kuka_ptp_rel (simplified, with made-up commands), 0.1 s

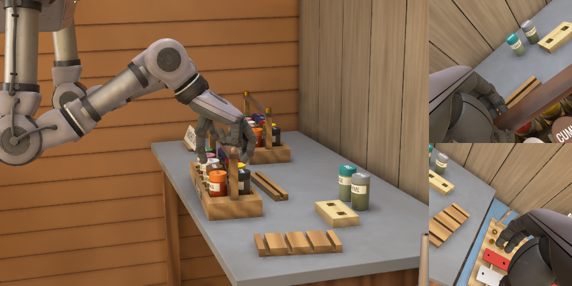R joints -12 12 135 8 -85 9, 385 -300 269, 0 0 -100, 100 0 0, 63, tips 14 8 124, 24 85 125, 5 85 126, -11 40 66, -27 38 59. L joints -5 -3 112 -3 -70 0, 447 258 177, 0 0 -100, -100 -3 0, 20, tips 15 -29 124, 22 -64 125, 5 -64 125, -12 -43 56, -28 -40 51. Torso joints 654. Base. Camera 245 -1473 588, 10 97 -24, 99 -11 -3

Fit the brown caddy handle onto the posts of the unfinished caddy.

R: GRIP(63.2)
L: GRIP(6.6)
L: SET_thumb({thumb_x -1.0, thumb_y 12.1, thumb_z 4.0})
L: SET_index({index_x 0.5, index_y -6.5, index_z 2.0})
L: SET_middle({middle_x 0.0, middle_y -6.5, middle_z 2.5})
